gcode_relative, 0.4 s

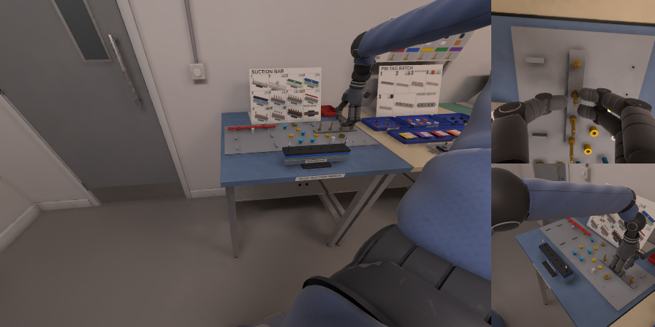R 607 -876 41, -1 0 -100, -93 38 0, 15, tips 0 -20 159, 15 18 161, -15 18 160. Base. Camera 130 -48 427, 69 -36 -63, -47 -88 0

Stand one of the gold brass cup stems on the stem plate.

G91 G1 X-0.4 Y0.4 Z-27.4 A0.0 B0.0 C0.0 S15.4
